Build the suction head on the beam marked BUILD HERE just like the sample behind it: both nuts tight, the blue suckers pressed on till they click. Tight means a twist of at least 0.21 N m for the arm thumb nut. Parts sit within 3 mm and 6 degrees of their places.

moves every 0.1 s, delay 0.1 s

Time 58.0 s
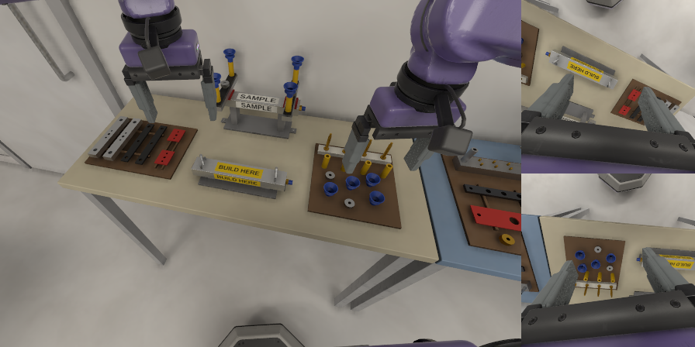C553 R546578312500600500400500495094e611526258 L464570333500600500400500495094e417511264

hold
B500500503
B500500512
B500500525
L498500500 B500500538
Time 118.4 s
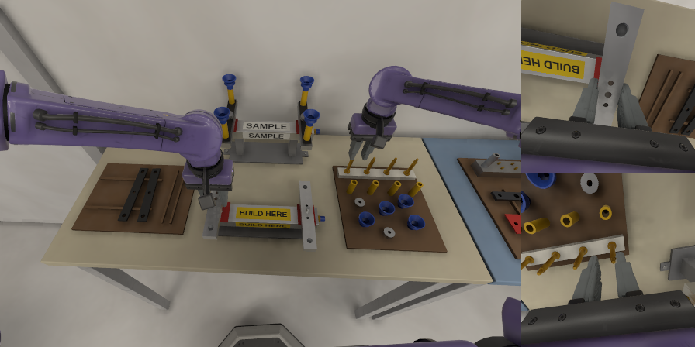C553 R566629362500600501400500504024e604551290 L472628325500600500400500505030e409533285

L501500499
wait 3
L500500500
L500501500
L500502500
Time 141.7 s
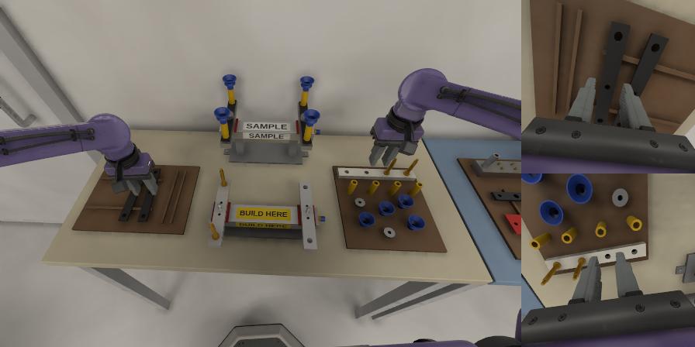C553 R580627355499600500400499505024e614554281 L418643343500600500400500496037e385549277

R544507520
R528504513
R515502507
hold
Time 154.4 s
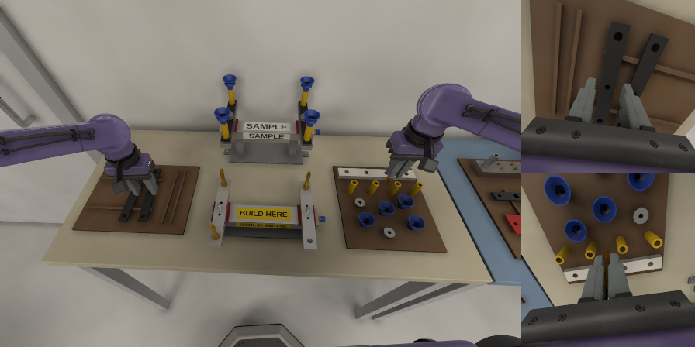C553 R582628343501600501400501505009e622558271 L418644343500600500400500496037e385549277

R439499458
R439499458e493489507
R438499458e489487512
R438498458e485485516
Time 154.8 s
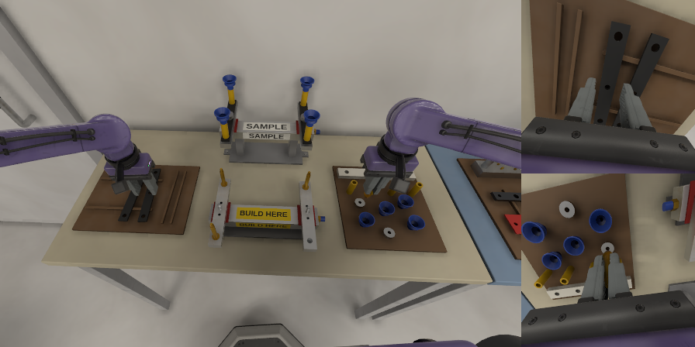C553 R564627331501600501400501505009e621555271 L418644343500600500400500496037e385549277

R438498458e481482520
R439498458e476479523
R439499458e472478525
R442499460e468478526
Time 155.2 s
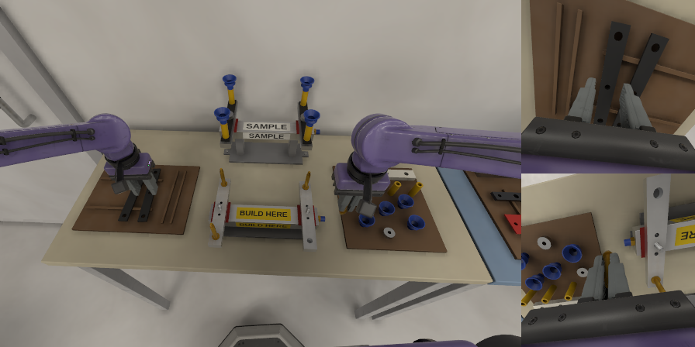C553 R545626319501600501400501505009e616550276 L418644343500600500400500496037e385549277

R447499463e467479524
R458499470e471483520
R470500478
R482500487
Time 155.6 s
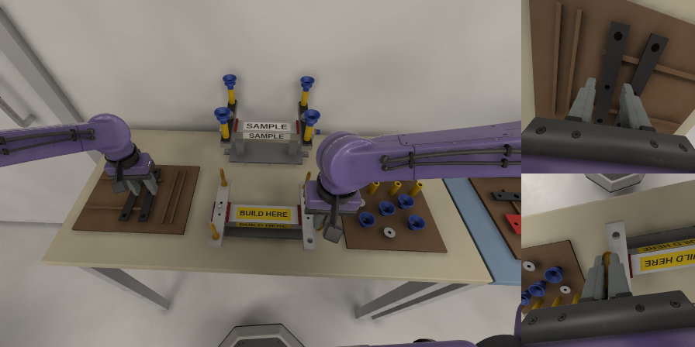C553 R530626308501600501400501505009e606543284 L418644343500600500400500496037e385549277

hold
R497500497
hold
hold
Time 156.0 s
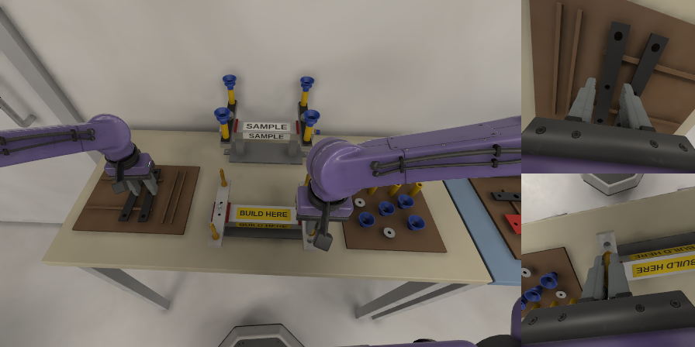C553 R527626306500600500400500505009e603542286 L418644343500600500400500496037e385549277

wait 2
R500500498
R500501497
R500502495
R500502495
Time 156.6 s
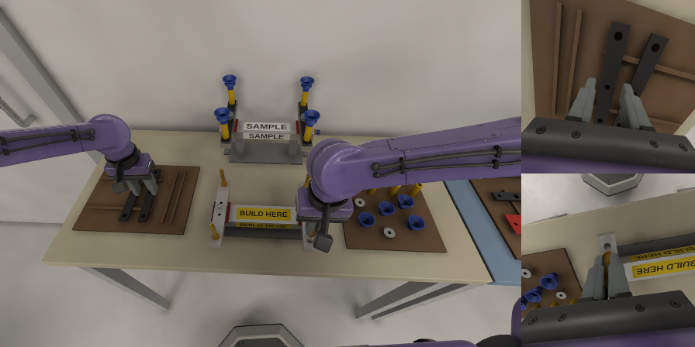C553 R527626305500600500400500505009e603542286 L418644343500600500400500496037e385549277

R500503495
R500503495
R500504496
R500505497
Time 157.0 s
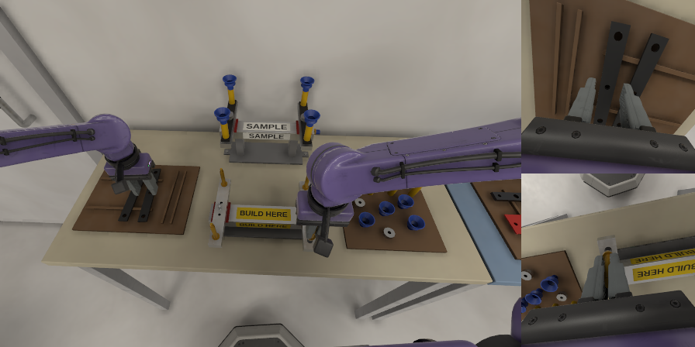C553 R527627304500600500400500505009e603542286 L418644343500600500400500496037e385549277

R500506499
R500506500
R500506500
R500506500
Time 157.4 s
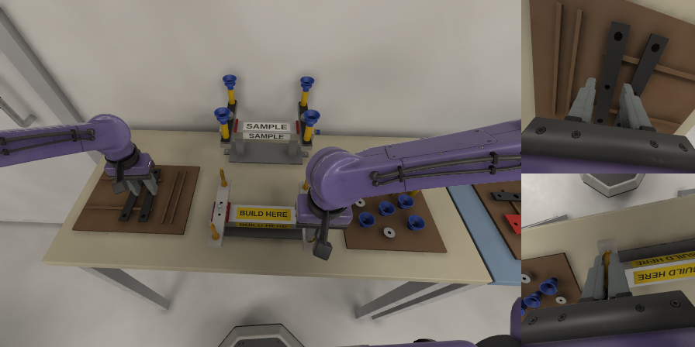C553 R527629303500600500400500505009e602542287 L418644343500600500400500496037e385549277

R500506499
R500506499
R500505500
hold
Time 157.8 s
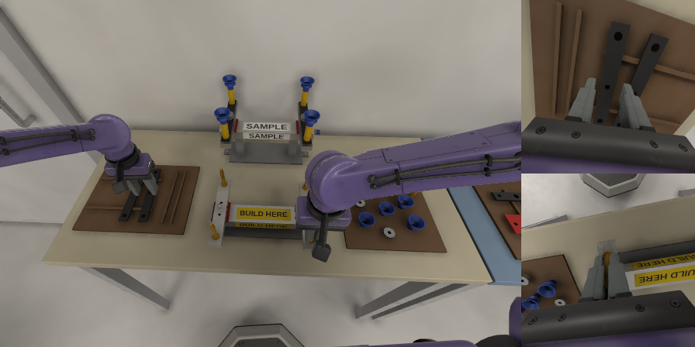C553 R527631303500600500400500505009e602543287 L418644343500600500400500496037e385549277

hold
hold
R500500500500500500515 L500506500
L500513500
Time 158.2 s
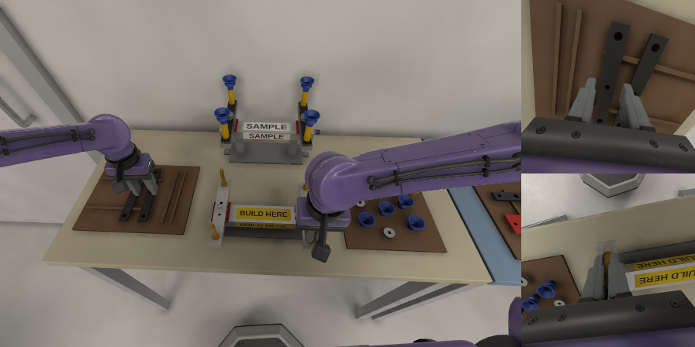C553 R527632304500600500400500505012e602543288 L418644343500600500400500496037e385549277

L500518500500501500500
L500520500
L500514500
R500499500 L500509500500500500463
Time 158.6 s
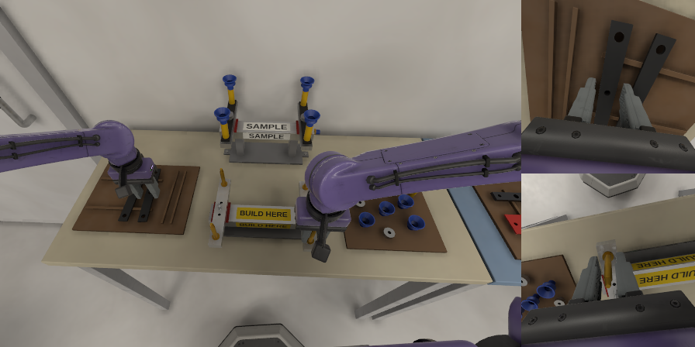C553 R527632303500600500400500505024e602543288 L418649343500600500400500497037e385551278

R500493499
R500485500e504497494
R500469500e506491488
R500456501e508486483
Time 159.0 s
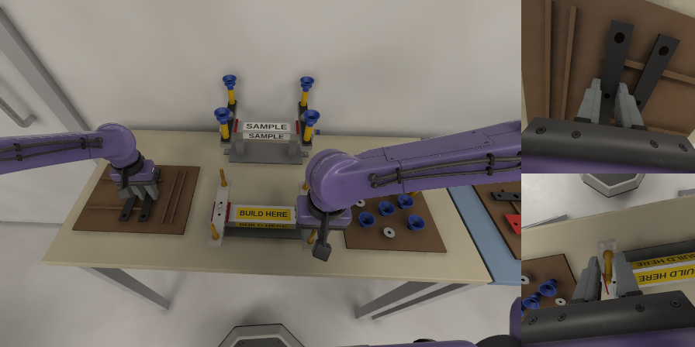C553 R527629304500600500400500505024e602542287 L418650343500600500400500497023e386551279

R504450503e510485479
R510454505500500500505 L499500500
R522473512 L499494500
R534493519 L500486500
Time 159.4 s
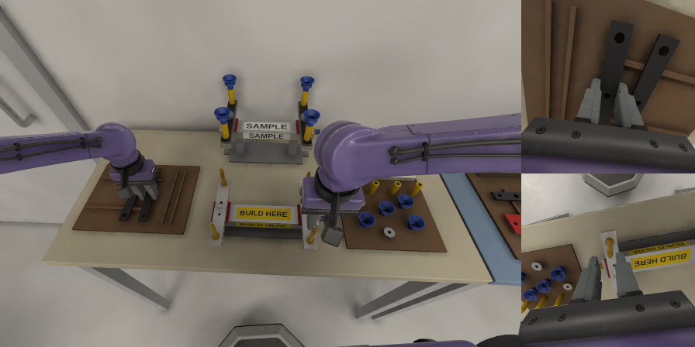C553 R528615304500600501400500505029e605538281 L418650343500600500400500497023e386551279

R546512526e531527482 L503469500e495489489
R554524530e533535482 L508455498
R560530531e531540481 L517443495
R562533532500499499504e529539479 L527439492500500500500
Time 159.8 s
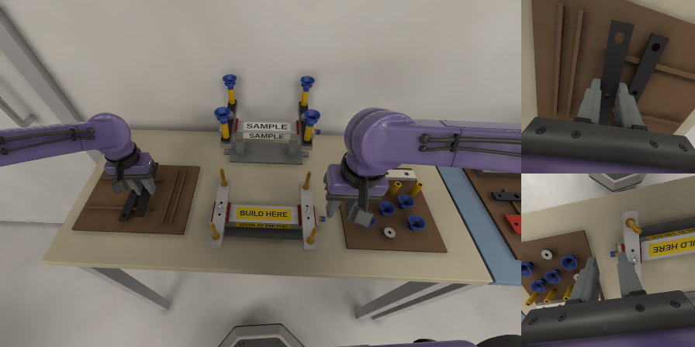C553 R541617312499600500400499505029e614544275 L419641343500600500400500496023e385549277

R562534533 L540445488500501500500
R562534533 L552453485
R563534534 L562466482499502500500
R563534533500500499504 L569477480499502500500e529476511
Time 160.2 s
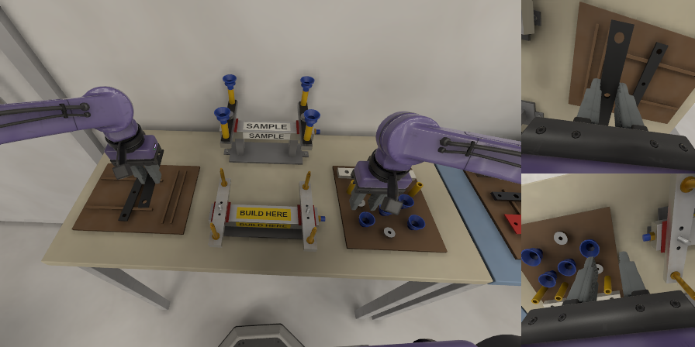C553 R560627322499600500400499504033e622555269 L431624339500600501400500497023e387540274

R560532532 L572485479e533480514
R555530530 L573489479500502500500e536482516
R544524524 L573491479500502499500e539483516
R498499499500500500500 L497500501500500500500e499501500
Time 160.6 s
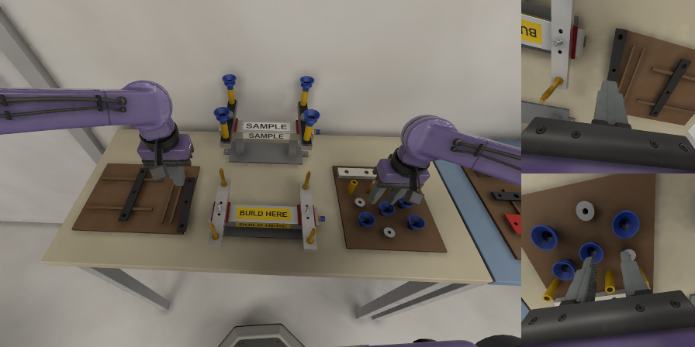C553 R578637332499600499400500504037e625562266 L453619333499600500400499499000e397533277

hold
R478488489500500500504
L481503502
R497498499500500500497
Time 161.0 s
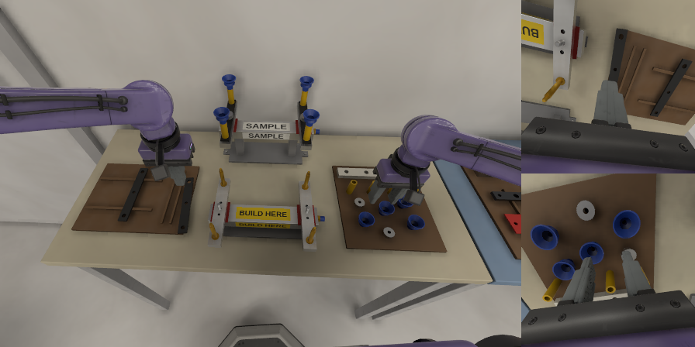C553 R576636331499600499400500504041e626562266 L450619334500600500400500499000e398533278

R503501500 L502500500500500501523
R506503501 L500502499500498500500
R507504503 L493506497500496500514
R513507507 L488515496500495499500
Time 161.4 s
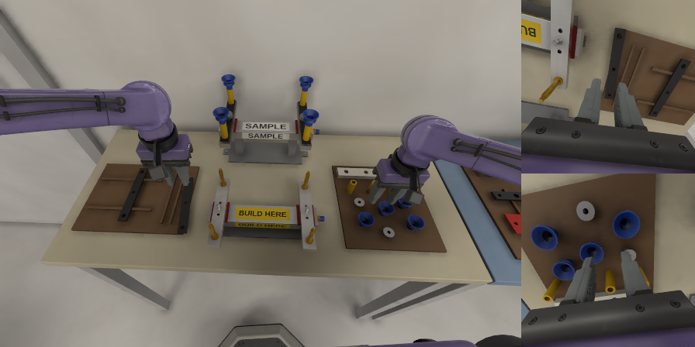C553 R575636331499600499400499504038e624562265 L449620334499600500400499498030e395533277

R521512511501500499500 L488524496
R525514512 L493532498
R524513511 L497535499
R516508508 L499537500e502515513
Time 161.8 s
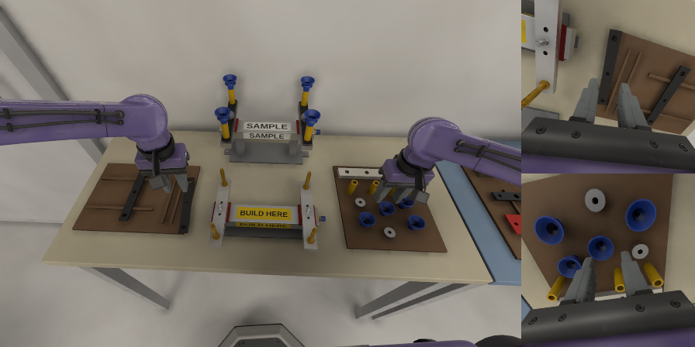C553 R582639334500600500400500504038e626563265 L446627333500600500400500494030e395535277

L499538499500499500500e502516514
L499538499e503517514
L499538499e504517514
L500535500e504516513
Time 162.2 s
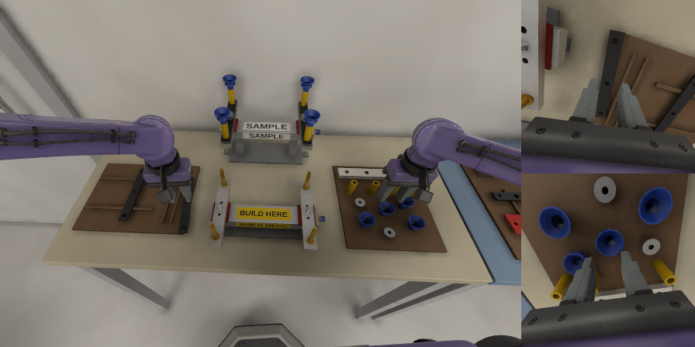C553 R585641335500600500400500504038e626564265 L446638333500600500400500493030e396539281

R501500500 L500530500
L500521500
R500500500
hold
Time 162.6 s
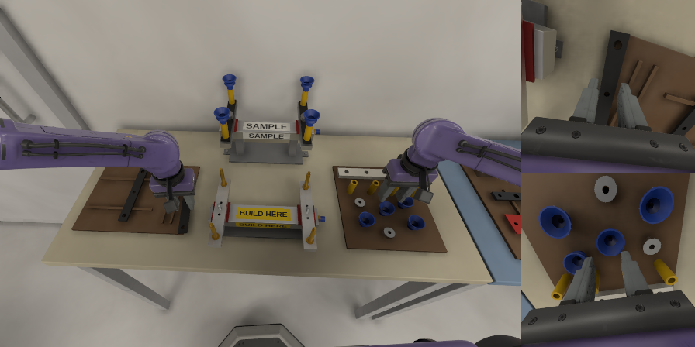C553 R585641335500600500400500504038e626564265 L446647333500600500400500493030e397544285

hold
hold
L501501500500501500500
L501503500
L501505500
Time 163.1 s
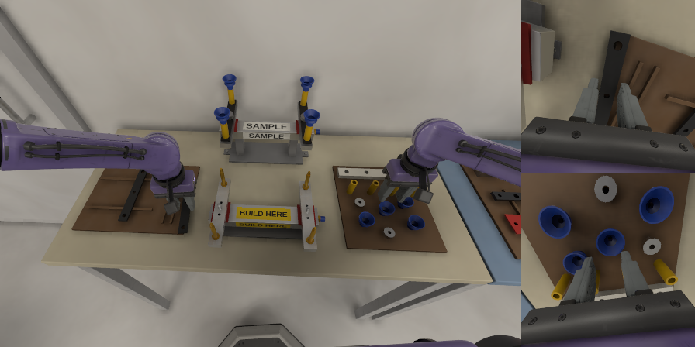C553 R585641335500600500400500504038e626564265 L446648333500600500400500494030e397544286

L500507500
L500507500
L500507500
L500506500
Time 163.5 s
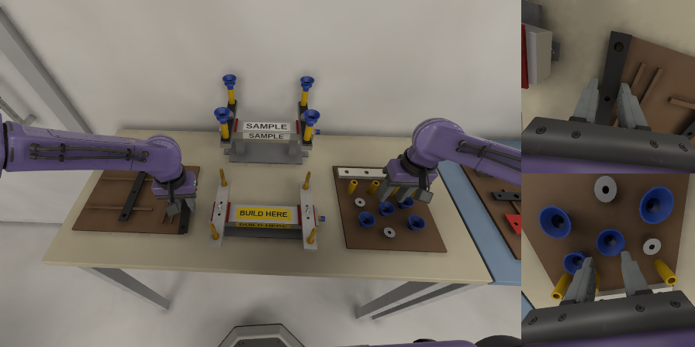C553 R585641335500600500400500504038e626564265 L446650333500600500400500494030e398545286

hold
hold
hold
L500501500500500500470
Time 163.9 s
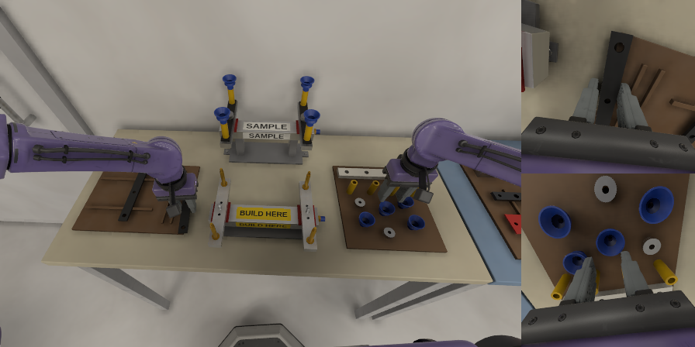C553 R585641335500600500400500504038e626564265 L446651333500600500400500494030e398546287

hold
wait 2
L500499500
L500494499
L500487499
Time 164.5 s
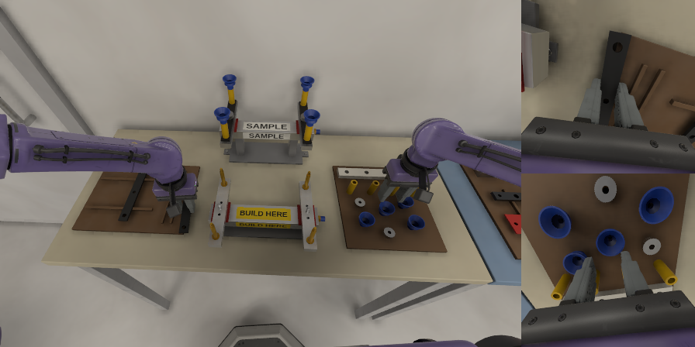C553 R585641335500600500400500504038e626564265 L446651333500600500400500494023e398546287

L501472499e494488489
L503458499e494482485
L508445498e495477482
L514438497e500473482
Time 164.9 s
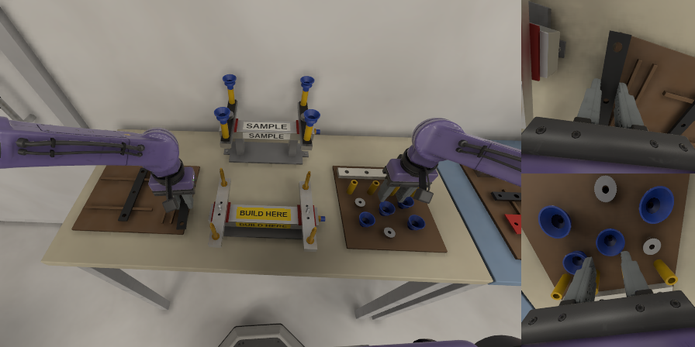C553 R585641335500600500400500504038e626564265 L447643333500600500400500494023e397543284

L524437494e508471485
L535441491500501500500e516471489
L546450488500502500500e525473496
L555459486500503500500e532477502
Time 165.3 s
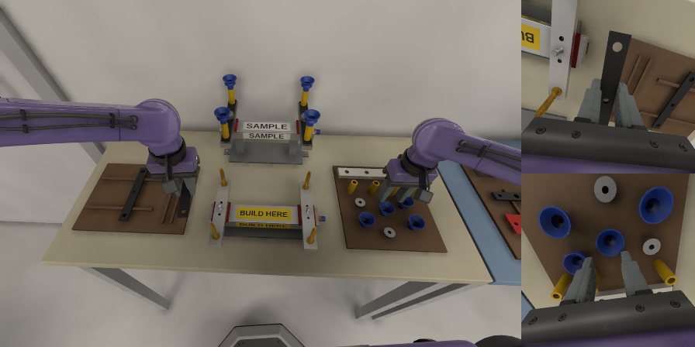C553 R585641335500600500400500504038e626564265 L454624331500600500400500494023e398534279

L562471485500503500500e538481508
L566481484499504500500e543486512
L569490483499504500500e547490514
L570496482500504499500e549494515
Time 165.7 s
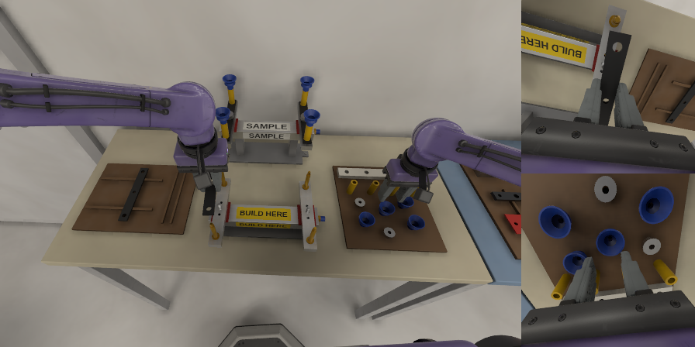C553 R585641335500600500400500504038e626564265 L472615327499600500400499498023e409527281

L570500482500504499500e551496514
L570501482500504499500e552499512
L566502483e551502510
L561502485500503499500e547504508
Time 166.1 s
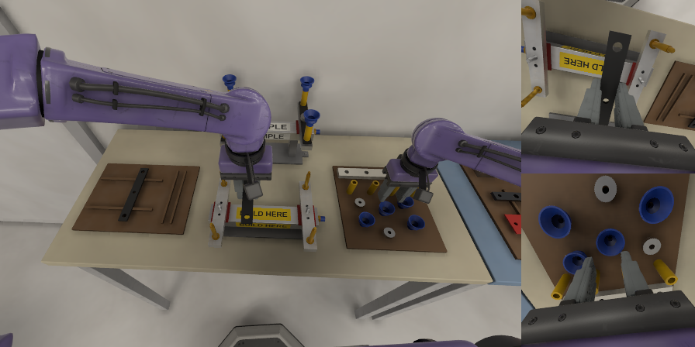C553 R585641335500600500400500504038e626564265 L494615321499600500400499502023e424526285

L548502488e537504505
L534501491501502499500e526503503
L519500495
L509500498
